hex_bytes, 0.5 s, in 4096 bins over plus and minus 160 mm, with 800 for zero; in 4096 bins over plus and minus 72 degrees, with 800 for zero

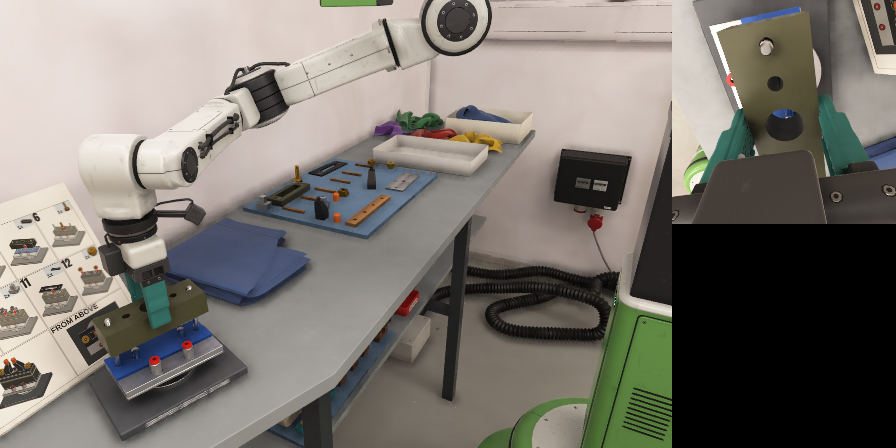R -288 415 610, 0 100 0, -66 0 75, 56. Base. Camera 1397, -1 42 91, 100 3 0

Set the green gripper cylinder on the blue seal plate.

8028019DC80080080082F800800800
